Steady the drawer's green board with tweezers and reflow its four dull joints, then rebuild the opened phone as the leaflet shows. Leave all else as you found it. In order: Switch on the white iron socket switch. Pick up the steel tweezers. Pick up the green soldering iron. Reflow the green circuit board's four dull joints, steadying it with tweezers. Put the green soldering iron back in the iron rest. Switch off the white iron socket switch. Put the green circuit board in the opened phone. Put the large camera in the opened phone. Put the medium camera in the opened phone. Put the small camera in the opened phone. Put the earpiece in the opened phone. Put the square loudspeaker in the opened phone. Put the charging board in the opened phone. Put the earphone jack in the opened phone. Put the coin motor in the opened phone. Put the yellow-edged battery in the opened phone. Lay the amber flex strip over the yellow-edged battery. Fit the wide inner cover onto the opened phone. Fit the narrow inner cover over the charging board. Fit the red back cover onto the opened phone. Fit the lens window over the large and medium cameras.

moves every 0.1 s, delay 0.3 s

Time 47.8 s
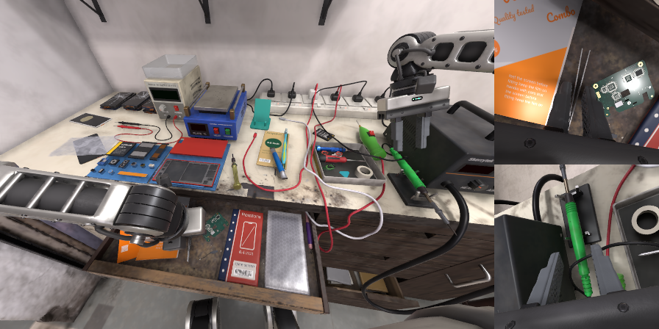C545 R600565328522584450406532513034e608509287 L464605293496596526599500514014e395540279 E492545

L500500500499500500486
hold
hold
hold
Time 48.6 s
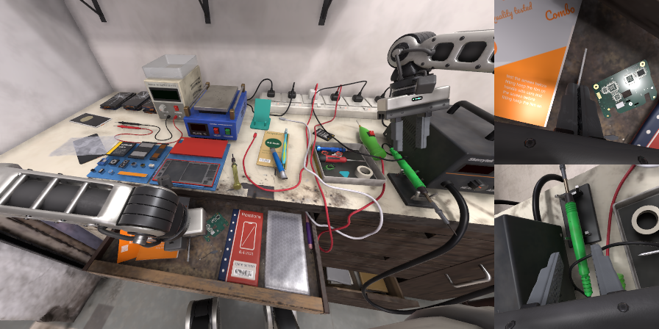C545 R600565328522584450406532513034e608509287 L464606293496597525599500514002e395540278 E492545

L500497500
L500493500500502500500
L501491501500508502500
L502491501500515504500
L504493501499523506500
L504495502499529507500
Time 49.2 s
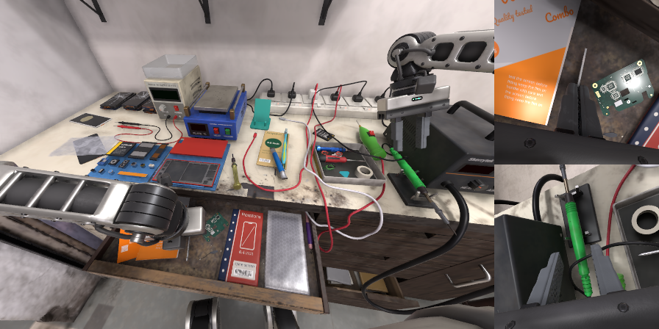C545 R600565328522584450406532513034e608509287 L464604293497597526599501511001e395539278 E492545

L504497502499532508500e507485506
L505497502499533508500
L505497502499533509500
L505498503499533509500
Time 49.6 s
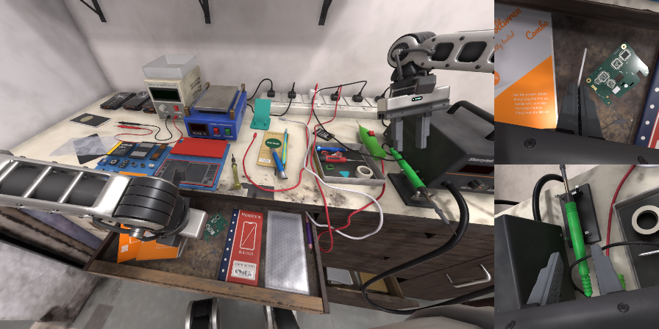C545 R600565328522584450406532513034e608509287 L466602294497597526596510475001e396535280 E492545

L505498503499533508500
L505497502499533508500
L505497502499533509500e507487505
L505498502499533509500e507486505
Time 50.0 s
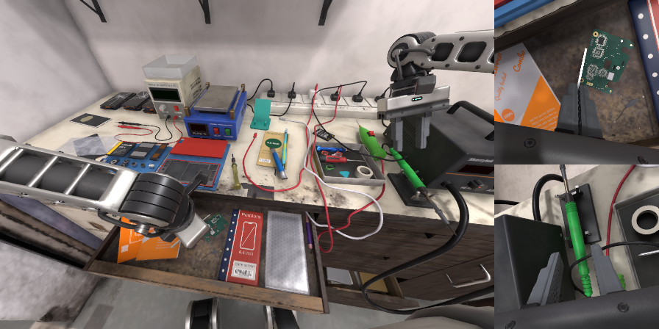C545 R600565328522584450406532513034e608509287 L468601295497596526571521432001e399530283 E492545

L505498502499532508500e508487504
L504498502500529507500
L503501502500522506500
L502504501500514504500
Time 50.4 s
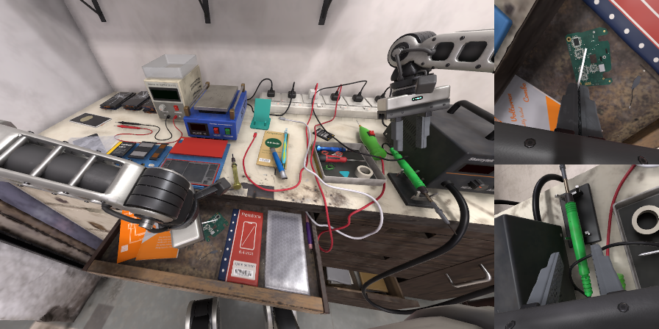C545 R600565328522584450406532513034e608509287 L470600296498597526527526407001e402525285 E492545

L501505501500507502500
L500504500
L500502500
hold
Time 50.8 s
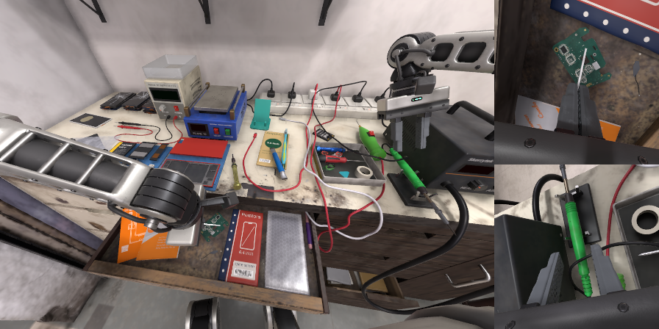C545 R600566328522584450406532513034e608509287 L471601297498596527497527404001e405522286 E492545

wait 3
L500502500
L500503500
L500503499
L500503499
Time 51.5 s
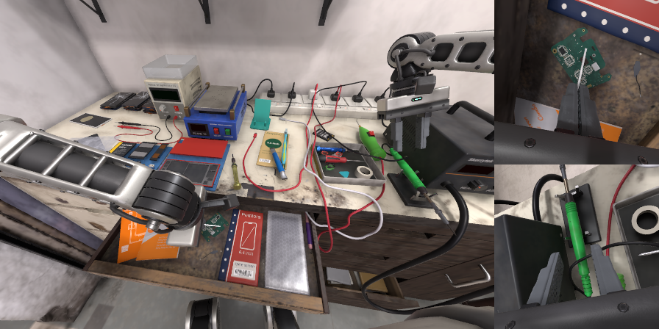C545 R600566328522584450406532513034e608509287 L471601297498596527497527404001e405523286 E492545

hold
hold
hold
hold
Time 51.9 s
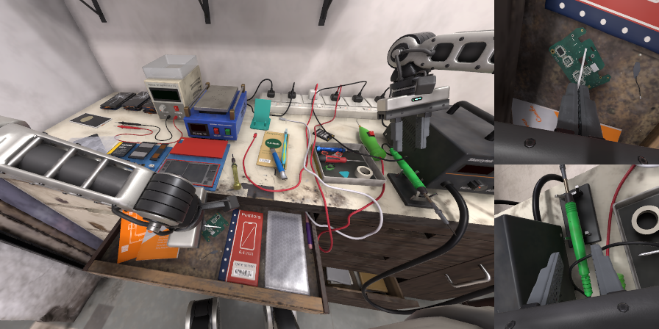C545 R600566328522584450406532513034e608509287 L471603297498596527497527404001e405524286 E492545

R502507497499500500500
R505516494
R507521493
R507521495500500499500
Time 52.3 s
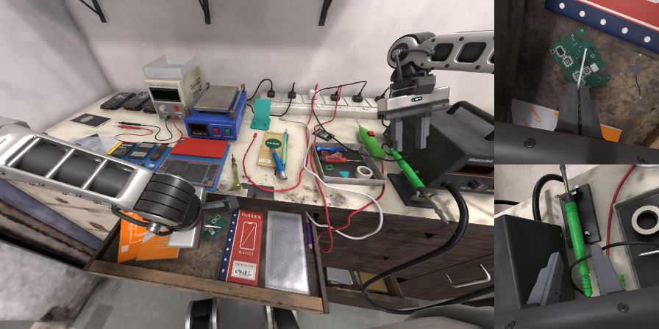C545 R600566328522584450406532513034e608509287 L471603297498596527497527404001e405524286 E492545

R506519497
R505517500
R504513501
R504510501e502509501
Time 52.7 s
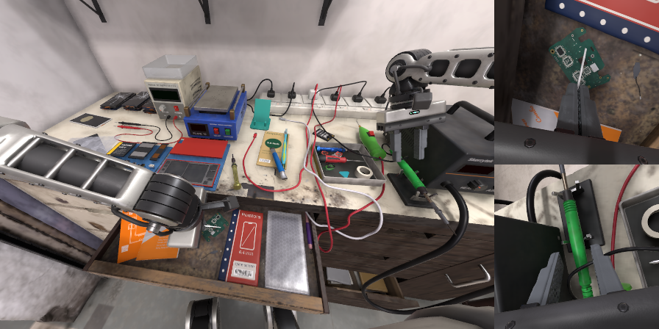C545 R603573326522583449406533513034e610512286 L471603297498596527497527404001e405524286 E492545

R502506500
hold
R501501500
R501500500500501500466
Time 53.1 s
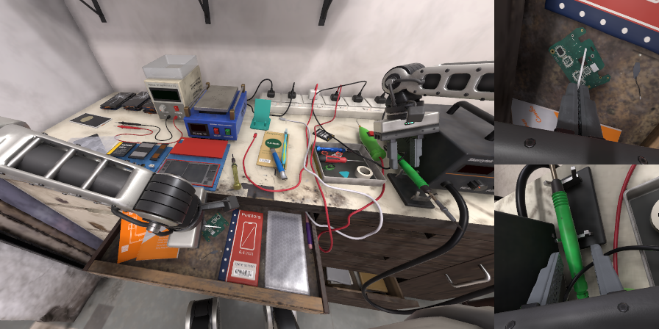C545 R605579326522583449406533513034e610515287 L471603297498596527497527404001e405524286 E492545

hold
hold
hold
hold
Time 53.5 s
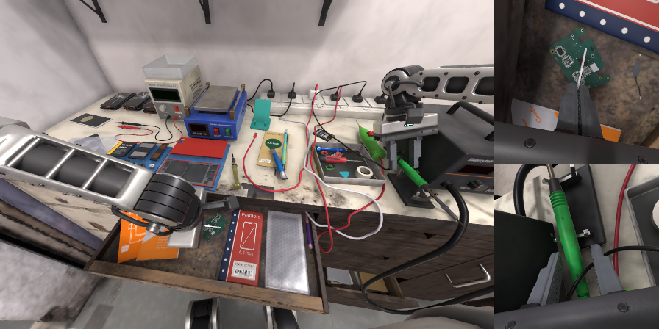C545 R605580326523583449407533513022e611516287 L471603297498596527497527404001e405524286 E492545

hold
R501495500
R500488500
R497478499501502500500
R491472497503506498500
R477473491506513495500
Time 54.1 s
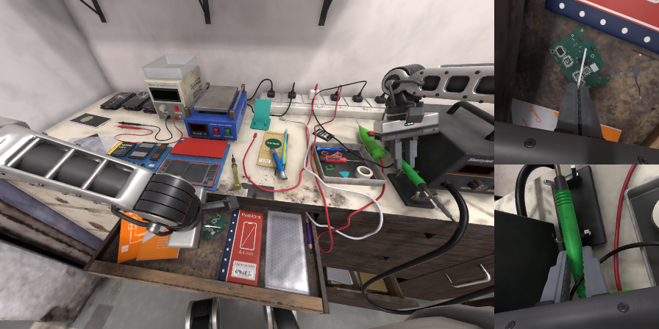C545 R605579326523583449407533513015e611516286 L471603296498596527497527404001e405524286 E492545

R464478486508520492500
R455481482510526490500e503489491
R449483480511530489500e500486493
R447484479512531489500
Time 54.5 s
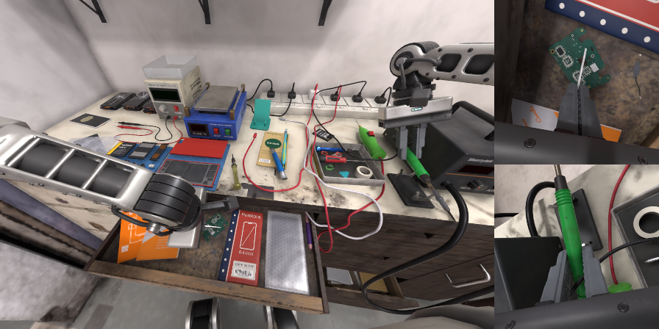C545 R598568323520585452411537528015e612512283 L471603297498596527497527404001e405524286 E492545

R447487478512531489500
R447492475511532491500
R448496472510533492500e493485500
R448500471510533493500e490481501
